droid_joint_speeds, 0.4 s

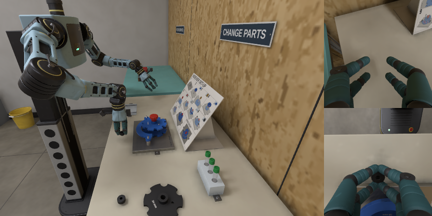R joints 35 66 -77 120 51 -69 -31, 318 -250 902, 0 0 -100, 1 100 0, 0, tips 19 -5 130, 19 6 130, -19 6 130, -19 -6 130. L joints 4 46 -23 105 -140 47 -85, 522 249 960, 60 -26 -76, -39 -92 0, 31, tips 19 24 131, 19 -23 131, -19 -24 131, -19 23 131. Torso joints 870. Base. Camera 436 -978 1378, 11 89 -44, 99 -13 -1

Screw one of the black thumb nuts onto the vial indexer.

[0.07, -0.02, 0.02, 0.03, 0.06, -0.08, -0.12, 1.00, 0.000, 0.000, 0.000, 0.000, 0.000, 0.000, 0.000, 0.000, 0.000, 0.000, 0.000, 0.000, 0.00, 0.00, 0.00, 0.00, 0.00, 0.00, 0.00, 0.72, 0.000, 0.000, 0.000, 0.000, 0.000, 0.000, 0.000, 0.000, 0.000, 0.000, 0.000, 0.000, 0.000, 0.000, 0.000, 0.000]
